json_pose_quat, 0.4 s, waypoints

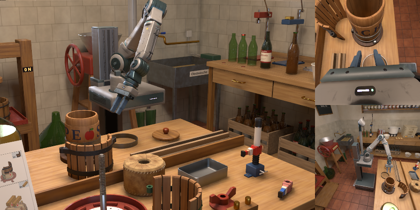R 467 -268 177, 4 -60 -80, -100 -7 0, 36. Base. Camera 1958 -1068 681, -79 55 -27, 57 82 0
{"arm": {"position": [0.467, -0.268, 0.177], "rotation": [0.215, 0.693, -0.648, 0.230], "gripper": 0.036}, "base": [0.000, 0.000, 0.000]}

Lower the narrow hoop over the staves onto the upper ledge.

{"arm": {"position": [0.504, -0.199, 0.086], "rotation": [0.219, 0.678, -0.667, 0.220], "gripper": 0.039}}
